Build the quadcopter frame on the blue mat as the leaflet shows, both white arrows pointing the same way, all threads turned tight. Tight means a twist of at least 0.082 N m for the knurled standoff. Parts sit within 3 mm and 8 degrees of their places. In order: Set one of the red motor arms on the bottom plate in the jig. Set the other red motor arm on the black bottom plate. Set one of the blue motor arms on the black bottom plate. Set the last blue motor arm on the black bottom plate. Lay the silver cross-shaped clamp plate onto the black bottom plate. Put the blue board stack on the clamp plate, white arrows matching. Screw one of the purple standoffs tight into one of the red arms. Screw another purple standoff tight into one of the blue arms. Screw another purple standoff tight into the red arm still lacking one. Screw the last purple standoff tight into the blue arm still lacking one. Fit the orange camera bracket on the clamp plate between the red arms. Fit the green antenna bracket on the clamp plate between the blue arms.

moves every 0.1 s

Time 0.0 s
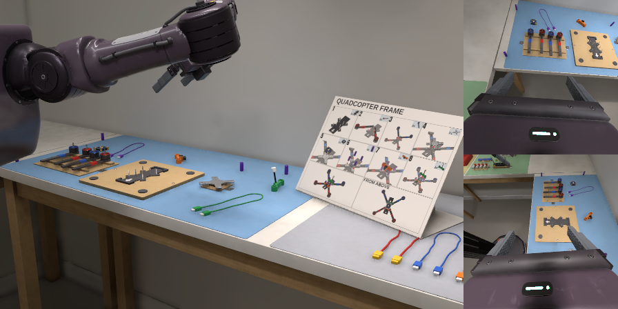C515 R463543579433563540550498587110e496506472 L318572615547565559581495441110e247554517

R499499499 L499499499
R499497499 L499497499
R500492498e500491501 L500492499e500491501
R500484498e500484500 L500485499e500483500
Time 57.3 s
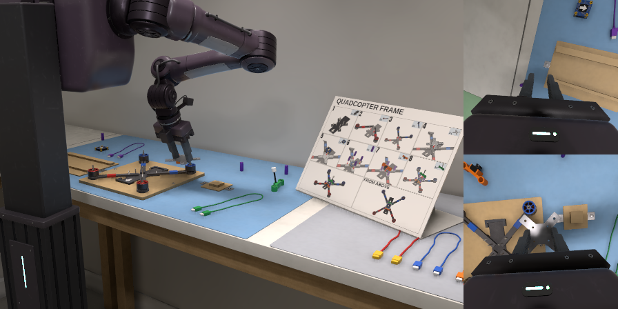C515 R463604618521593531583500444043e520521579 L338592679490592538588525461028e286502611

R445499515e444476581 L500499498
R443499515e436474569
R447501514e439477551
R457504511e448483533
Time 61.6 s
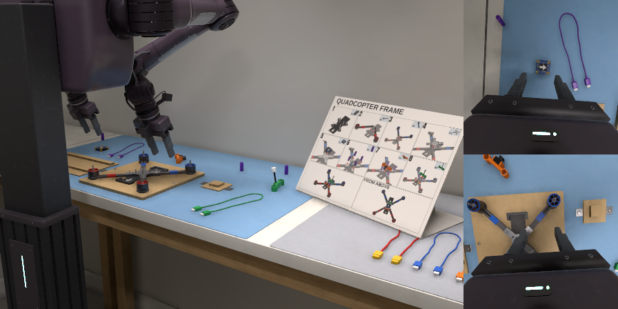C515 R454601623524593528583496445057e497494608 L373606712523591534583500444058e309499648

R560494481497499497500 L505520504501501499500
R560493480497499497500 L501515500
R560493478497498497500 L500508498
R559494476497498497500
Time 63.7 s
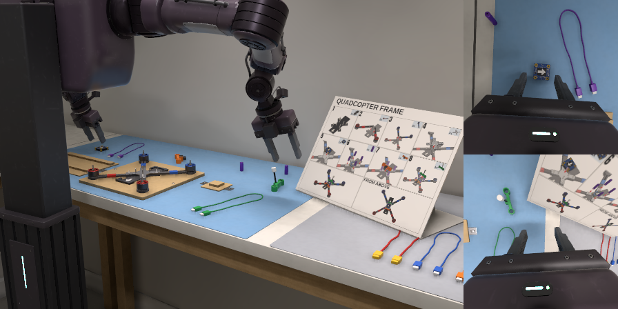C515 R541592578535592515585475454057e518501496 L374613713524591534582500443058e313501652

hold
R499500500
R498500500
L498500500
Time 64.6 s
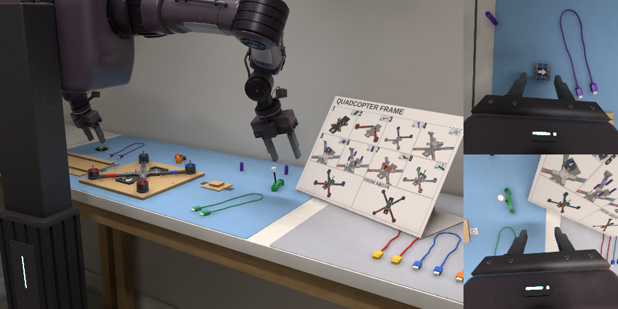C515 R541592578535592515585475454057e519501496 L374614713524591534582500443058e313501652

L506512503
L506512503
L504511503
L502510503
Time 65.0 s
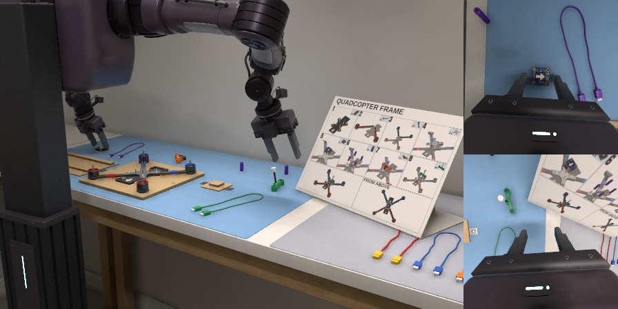C515 R541592578535592515585475454057e519501496 L377619715524591534582500443058e317504655

L501506502
hold
L500499499
L500499499500500499460
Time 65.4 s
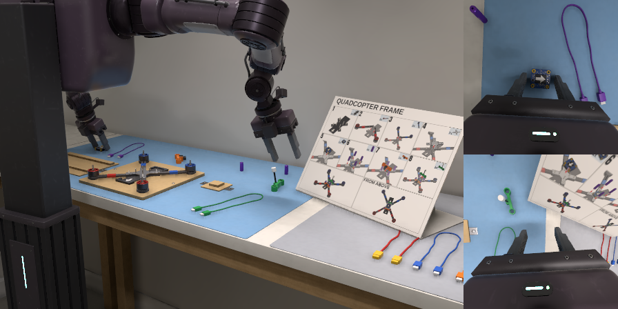C515 R541592578535592515585475454057e519501496 L377621716524591534582500443058e319505655

L500499499500500499460
L499499499500500500460
L499499499501500500460
L500499499501500500490
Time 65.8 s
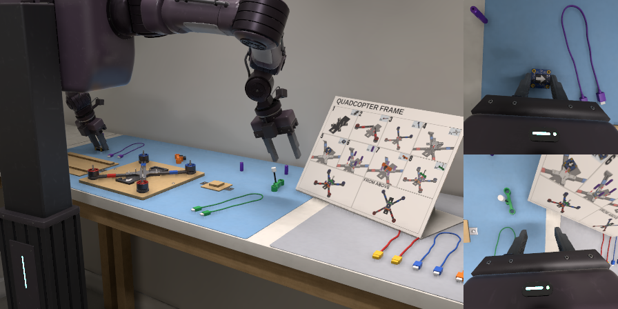C515 R541592578535592515585475454057e519501496 L377621716524591535582500443039e318505655

L500499499500500500490
L500499499500501500490
hold
L499500499500500500500
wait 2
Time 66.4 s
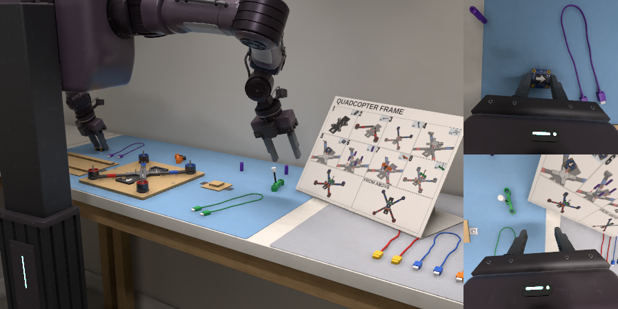C515 R541592578535592515585475454057e519501496 L377621716524591534582500442039e318505655

hold
hold
L499490500
L499479499
L501469497500501500500
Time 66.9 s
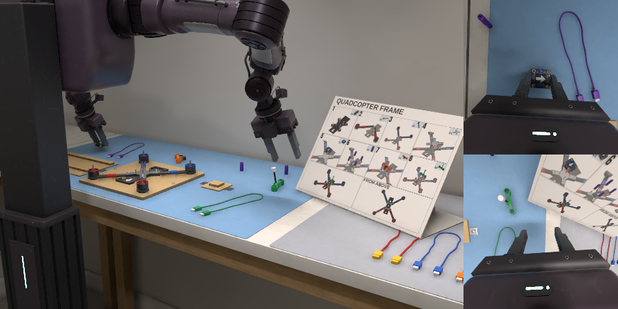C515 R541592578535592515585475454057e519501496 L377615715524591534582500442039e316503654

L502465494499502501500
L506469488499505502500
L512478479499510502500
L519489466498516504500
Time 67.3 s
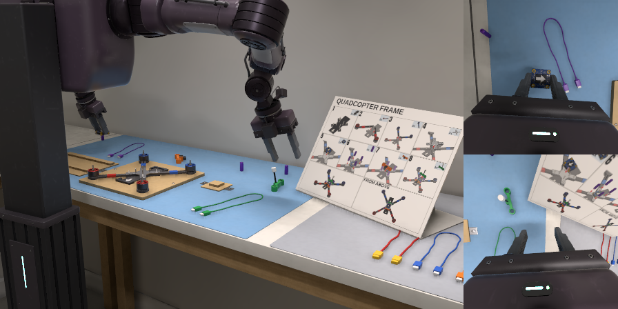C515 R541592578535592515585475454057e519501496 L381603709525592530574501433039e312499651

L526496455497522505500e506495505
L531499447497526505500e511496508
L534500442497528504500e513497510
L535500440497529503500e517498512
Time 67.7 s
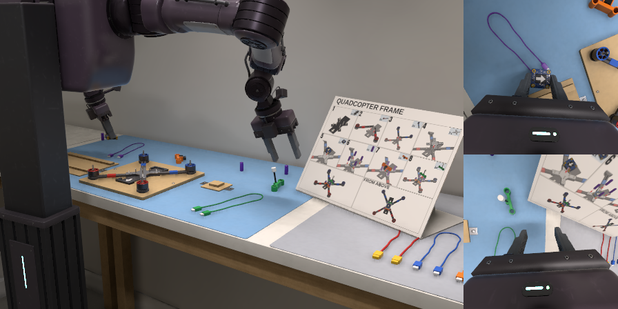C515 R541592578535592515585475454057e519501496 L396603685528595515542502409039e315497654

L534500439497530502500e520498514
L534500439497530500500e523499514
L534499441497530499500e528501514
L534499440498530497500e530501514
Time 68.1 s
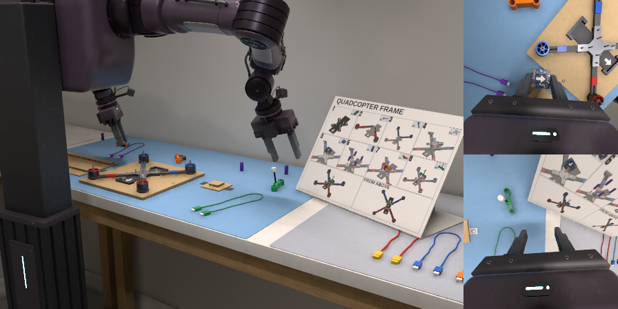C515 R541592578535592515585475454057e519501496 L412603659531595498497499400039e325497660

L534499440498529496500
L533499441498529495500
L532499444498528494500
L526501453499523494500
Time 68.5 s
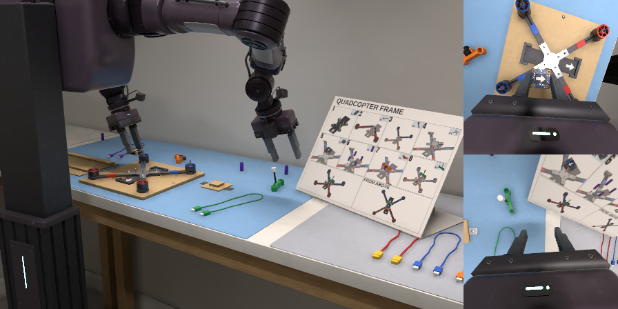C515 R541592578535592515585475454057e519501496 L428603634534592482455499411039e340499665

L520504465499517495500
L511510478499510497500
L505513489500505498500
L501511496500502499500
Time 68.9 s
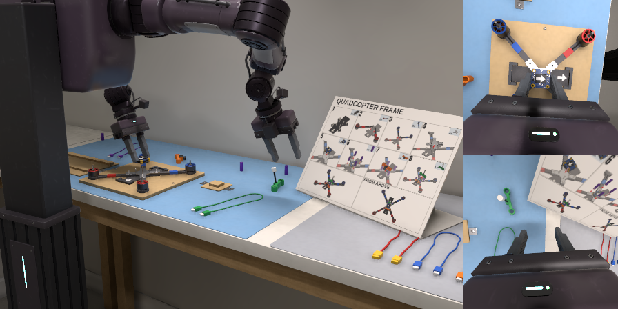C515 R541592578535592515585475454057e519501496 L433608626535591476443500418039e349503667

L499506499
L498503500
L499502500
hold
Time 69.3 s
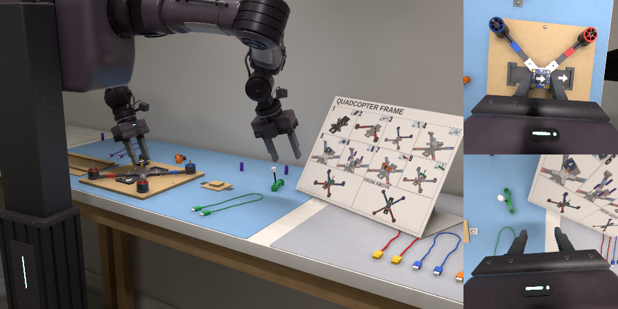C515 R541592578535592515585475454057e519501496 L433609626535591476443500418039e350505667

L499500499
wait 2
L499502498
L500505498
L500506498
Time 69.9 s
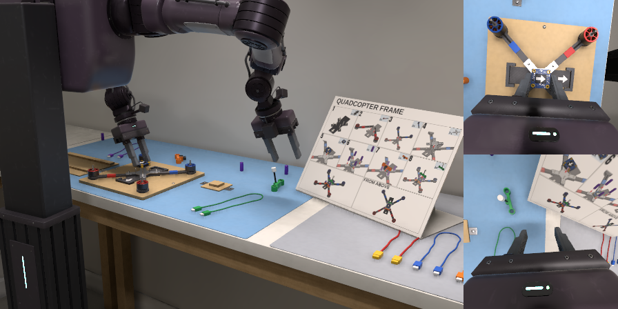C515 R541592578535592515585475454057e519501496 L433610626535591476443500418039e350506667

L499506499
L499506500
L498507500
L498507500
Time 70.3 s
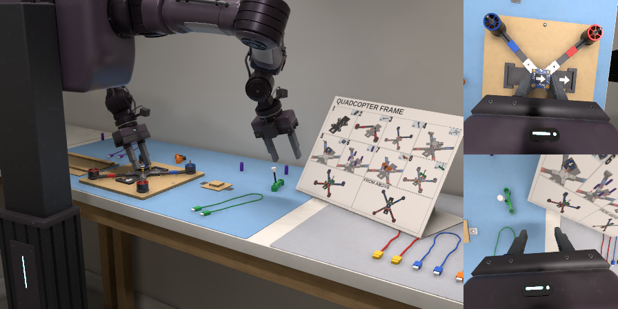C515 R541592578535592515585475454057e519501496 L433613625535591476443500418039e351508666

L499507500
L499505500
hold
hold
L498501499500500500512
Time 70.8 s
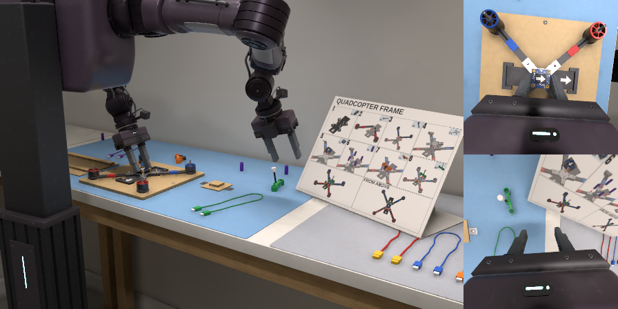C515 R541592578535592515585475454057e519501496 L433615626535591476443500418039e352509666

hold
hold
hold
hold
hold
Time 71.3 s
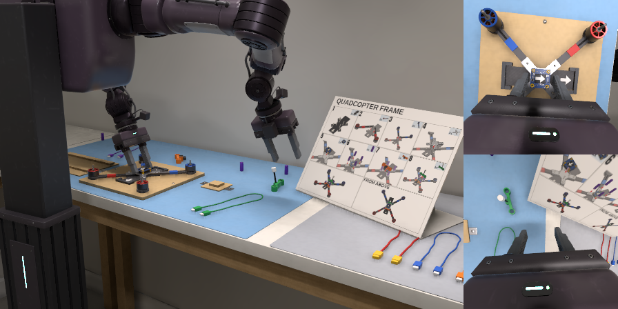C515 R541592578535592515585475454057e519501496 L433616625535591476443500418051e352509666

L499494500e503494501
L499485500
L497479502500498501479
L493476504499495502500
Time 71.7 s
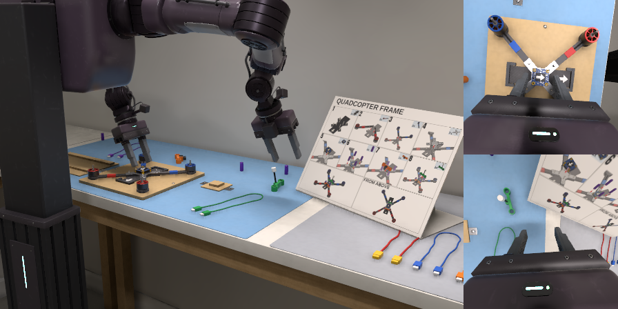C515 R541592578535592515585475454057e519501496 L433609626534591477445499416051e351505667

L485479510497489504500
L476486516494481507500
L467492525492472510500
L457497532491463512500
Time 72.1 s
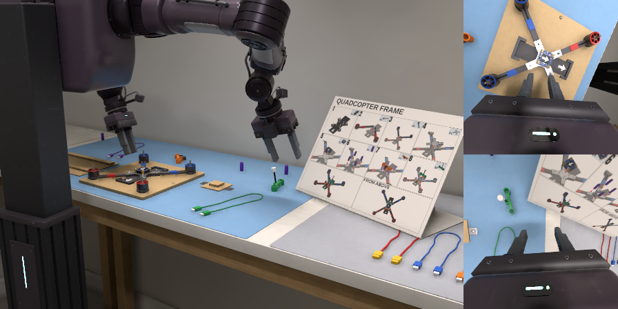C515 R541592578535592515585475454057e519501496 L421603635531593479478485404030e339501665

L451500537490457514500
L448501539490454515500e460494484
L447501539491453514500e463493482
L447501538492452513500
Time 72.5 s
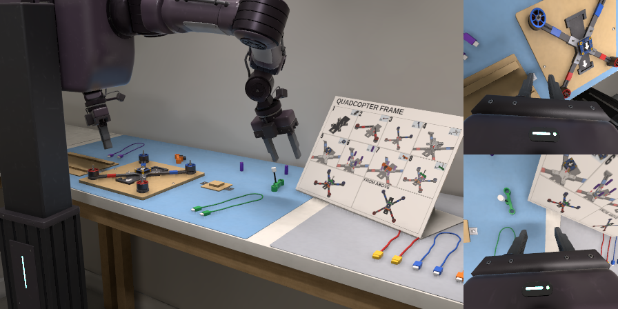C515 R541592578535592515585475454057e519501496 L398604652524596484549473417030e320498657

L446500535492452513500
L444500531493452513500
L442501527494452512500
L441501523495451511500
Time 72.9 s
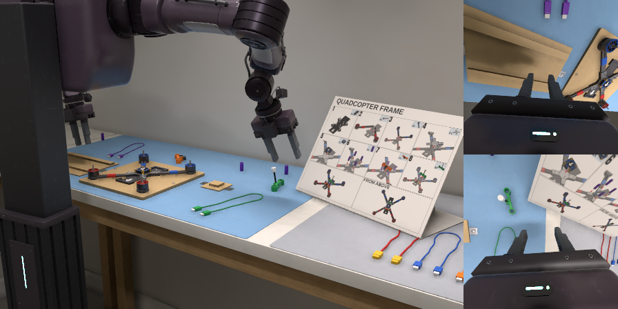C515 R541592578535592515585475454057e519501496 L373604665517598488595481476030e305498645

L440500519496451510500
L438500515497451510500
L436500512498451510500
L436500510499451509500
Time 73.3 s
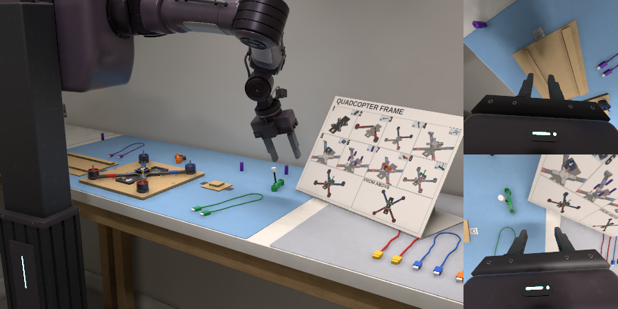C515 R541592578535592515585475454057e519501496 L345604671509599494587495549030e294498631

L437500509500451508500
L436501509500451507500e487502472
L443501508501456506500e491504477
L453501506502464505500
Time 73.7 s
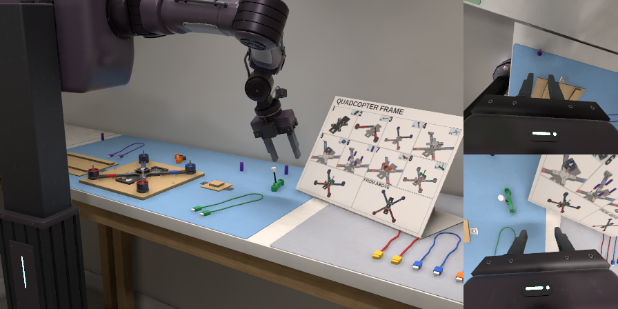C515 R541592578536592515585475454057e519501497 L319605674502600498535501594030e288499618

L467504504502474503500
L480509502501485502500
L491510501501493501500
L497509500
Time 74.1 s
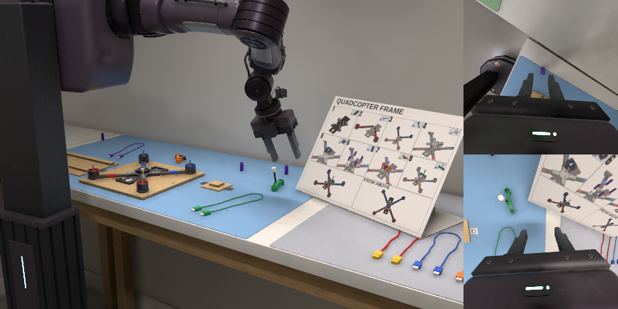C515 R541592578535592515585475454057e519501497 L311609675500600500514500599030e288499617

L500505500500500500500
hold
hold
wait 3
L501500499
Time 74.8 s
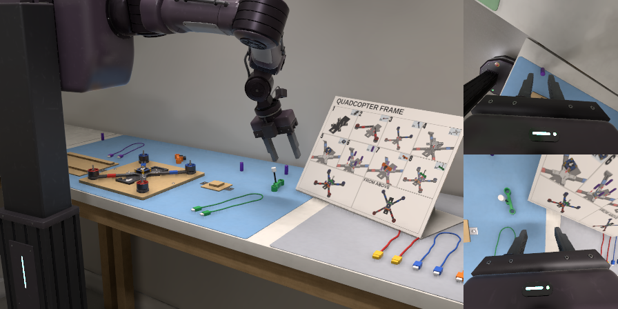C515 R541592578535592515585475454057e519501497 L311610675500600500515500599030e288498618

hold
hold
hold
L500504501
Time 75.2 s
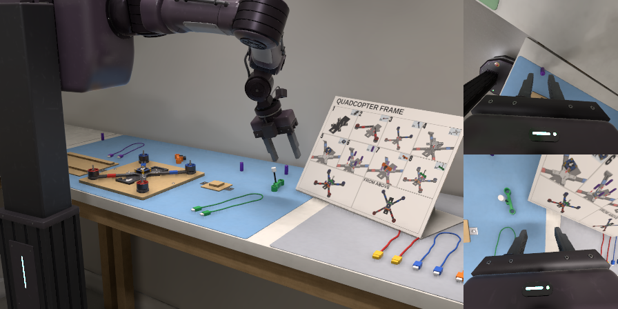C515 R541592578535592515585475454057e519501497 L311610675500600500515500599030e288498618

L500510502500499501500
L500512502
L500512501
L499511500
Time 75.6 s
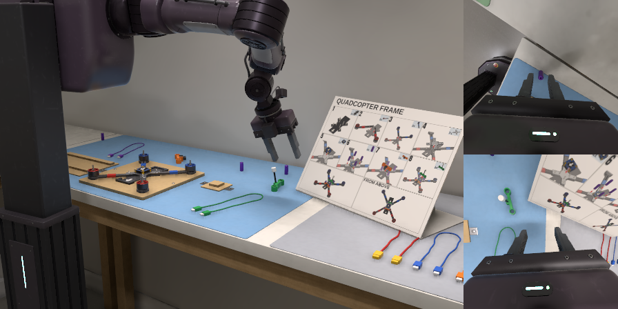C515 R541592578535592515585475454057e519501497 L311616676499600500514500599030e290498622

L500509499
L500505498
L500501499
hold
L500499499500500500470
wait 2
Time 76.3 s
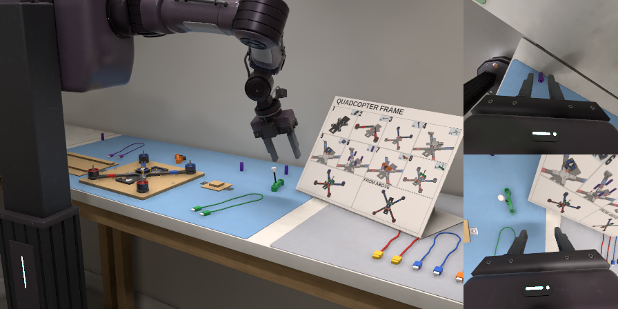C515 R541592578535592515585475454057e519501497 L311618676499600500514500599030e291499624

hold
hold
hold
hold
hold
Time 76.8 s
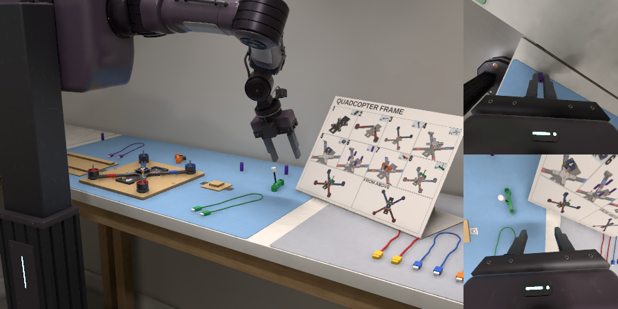C515 R541592578535592515585475454057e519501497 L311618676499600500514500599011e291499624

L500490499
L500480499
L502470499
L506464498500499500500
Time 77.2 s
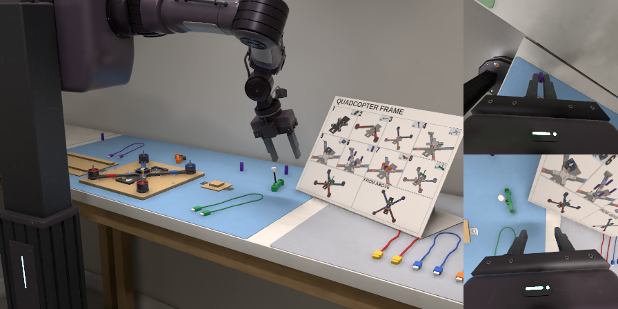C515 R541592578536592515585475454057e519501497 L311610676499600500514500599011e289498619

L515469497500497500500
L525478495500495500500
L539488494500493500500
L551496493500491500500
